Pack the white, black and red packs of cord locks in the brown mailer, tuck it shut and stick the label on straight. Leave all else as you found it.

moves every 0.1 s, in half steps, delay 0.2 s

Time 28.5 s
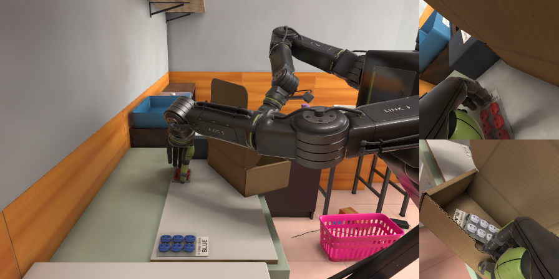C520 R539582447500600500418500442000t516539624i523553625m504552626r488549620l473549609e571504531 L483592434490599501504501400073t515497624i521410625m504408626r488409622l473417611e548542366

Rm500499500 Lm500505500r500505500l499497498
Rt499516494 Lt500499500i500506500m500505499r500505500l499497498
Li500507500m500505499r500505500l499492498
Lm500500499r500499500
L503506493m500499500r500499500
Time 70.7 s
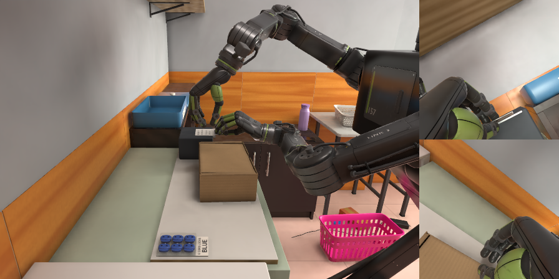C520 R500553426510599493401509496008t515535624i521558625m504559625r488559622l472561609e558489496 L511574477414546524547588500000t515459624i521447625m504446625r488446622l472449609e560568388

L502446498t502483493
L503436493i499513495
L504442469500498500500m500507497
L507460442e482488451
L507478415e485496426
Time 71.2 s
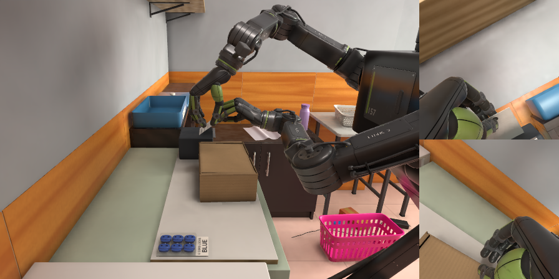C520 R500553426510599493400509496008t515535624i521558625m504559625r488559622l472561609e558489496 L510562476414545524547588500000t515456624i521446625m504446625r488448621l473449609e559566387

L510492400500498500500e494504409
L511498394e501506402
L511500394500496502500e506504401
L511500394e512500400
L512500396500498500500e518496398
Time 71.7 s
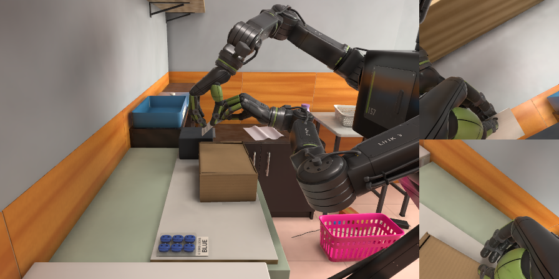C520 R500553425510599493400509496008t515535624i521558625m504559625r488559622l472561609e558489497 L512556451414546523547588501000t515456624i520446625m504447625r488448621l473449609e557566362

L510500406500498500500e522494408
L509500425e522492426
L506498458500498500500
hold
L500498500
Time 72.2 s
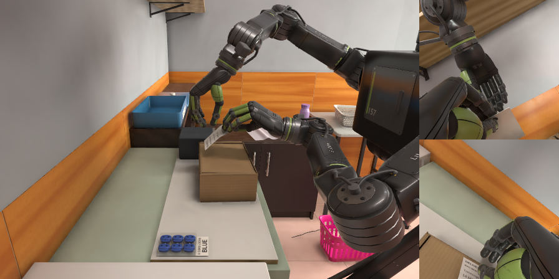C520 R500553425510599493401509496008t515535624i521558625m504559625r488559622l472561609e558489497 L514557429413545521546589502000t515456624i520446625m504447625r488448621l473449609e561565342

hold
L502502500
L506518499500498500500m501508496
R504502499 L510536500500496500500
R513524493501498494500 L516542501
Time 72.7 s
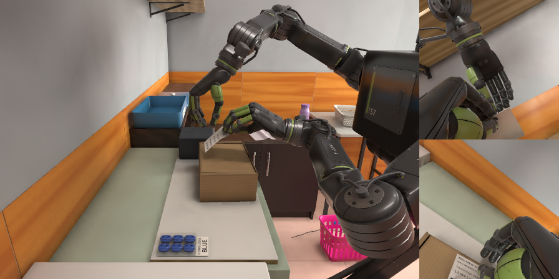C520 R500553425510599493401509496008t515535624i521558625m504559625r488559622l472561609e558489496 L514557427413545521547588502000t515456624i520446625m504447625r488448621l473449609e562564340

R524548487502498487500 L521540502e513520502
R529560484501500484500 L521540502e510516500
R527562484501500484500 L518536500
R518558490500500490500 L513522502
R509548496499500496500
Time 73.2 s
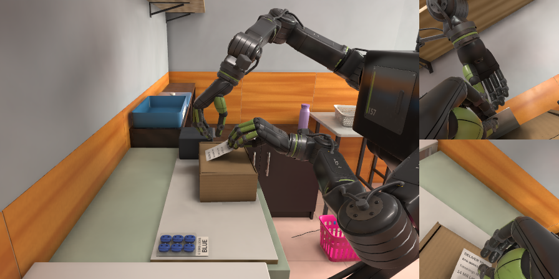C520 R504562423517598494402517496008t515535624i521559625m504559625r488559622l472561609e556493494 L518568427413545519547588503000t515457624i520446625m505447625r488448621l473449609e565570341

R504536501500500498500e493512493
R502526502
R502514502m500501501 L502498500
Rt500502499i500501500m500502501
Rt501507498i500499500m500501501
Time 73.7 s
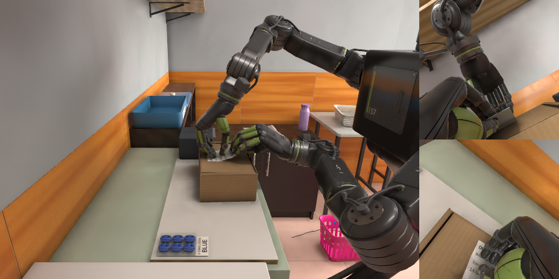C520 R506573422522597494403522496007t515535624i521556624m504557624r488559622l472561609e553497492 L519571427413545519547588503000t515457624i520446625m505447625r488448621l473449609e566572341

R506512501t501512496i500497499m500499500 Lt502487495i500509496m500506497
Rt501511496i500496499 Lt501496499i500503499m500502499
Rt500507498 Lt500501500i500499500m500499500r500499500l500499500
Rt501504499i500499500m500501501 Lt500503500i499497500m500497500r500496500l500496500
Rt501503500 Lt500505500i500495500m500495500r500494500l499495500
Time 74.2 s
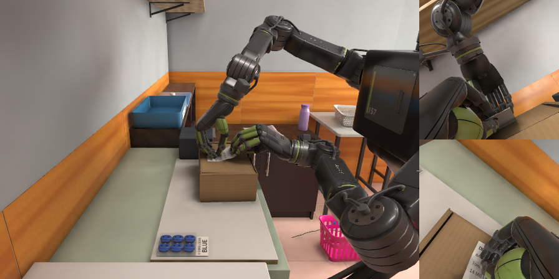C520 R506573422522597494402521496000t516544621i521554623m504554623r488557621l472561609e553498492 L520571427413545519547588503000t515457624i521446625m505447625r488448621l473449609e566572341

Rt500492503i500506502m500505502 Lt500510500i500493500m500493500r500492501l500490500
Ri500506503m500505503r499502501 Lt499510500i501496500
Ri500507503m500506503 Lt499509500l500493500
Ri500508503m499506503r499502501 Lt499506500m499499500r499499500
Ri500509502m499507503 Lr499499500
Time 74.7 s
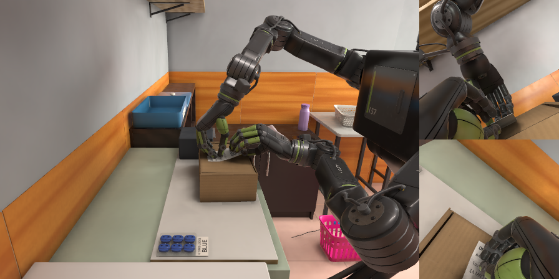C520 R506573421522597494402521496001t515538624i521554624m504555623r488558621l472561609e553498492 L520571427413545519547588503012t515467624i521439625m505439625r488440622l472440609e566572341

Ri500509503r500502500 Lt499503500
Ri501510503m500507504 Lt499502501
Ri501510503m500508504
R503512504i501511503r501500500 Lt499501501
Ri501511503r500499500
Ri501512503m500508504 L506498501t499501500
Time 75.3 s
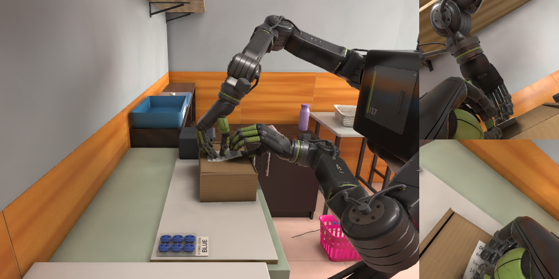C520 R507573421522597494402522496005t515536624i521555625m504557624r487560622l472561609e553498492 L520570427413545519547588503016t515470624i521439625m504438625r487438622l472436609e566572341

Rm500509504r500499500 L512496500t499500500
Ri501513503 L516494501
Rm499510504 L519492502
Ri502515503 L517492503t501499500
Rm499511505
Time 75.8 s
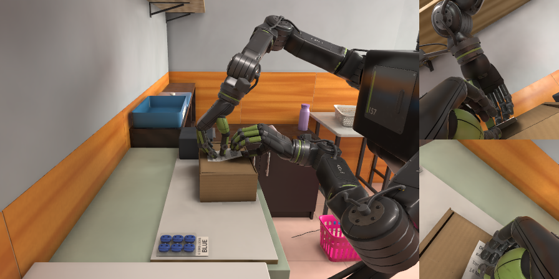C520 R507573421522597494403522496005t515536624i521555624m504556624r488559622l472561609e553497492 L521570427413545519547588503016t513470625i521439625m504438625r487438622l472436609e566572341

Ri502515504 Lt503498500
Ri501515504m499512505
Lt504498500
Ri501515503
Rm500512504 Lt504498499
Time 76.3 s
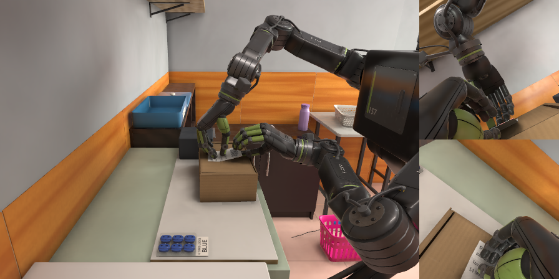C520 R507573421522597494402522496006t515536624i521557625m504557625r488559622l472561609e553497492 L522570427413545519547588503015t513469625i521439625m504438625r487438622l472436609e567572341

hold
L502498502t501500500
Lt499501500
hold
Lt499500500
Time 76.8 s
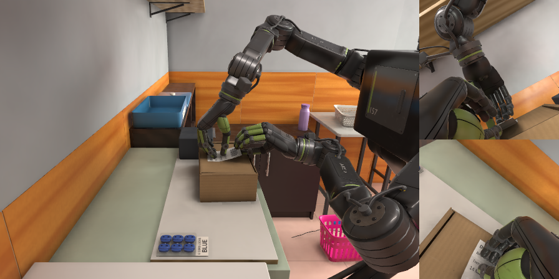C520 R507573421522597493402522496008t515536624i521559625m504559625r488559622l472561609e553497492 L523570427413545519547588503013t517467624i521439625m504438625r487438622l472436609e567573342

Lt499500500
hold
L498500500
Rm500510504 L496500501
Ri501513503
hold
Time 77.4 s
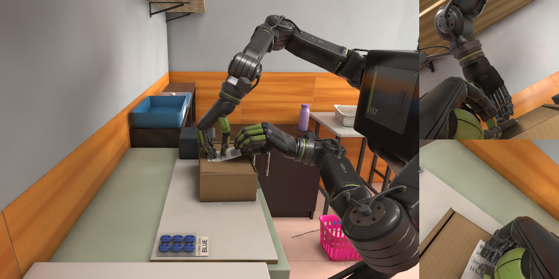C520 R507573421522597493402522496008t515536624i521559625m504559625r488559622l472561609e553497492 L523570427413545519547588503014t515468624i521439625m504438625r487438622l472436609e567573342

hold
Ri501513503 L513500502
L527500503
R493512504i501513503 L542504504500502500500e506512507
R490508502 L550508504500504500500t500506500i500493500m500494500r500494500l500494500e507514507
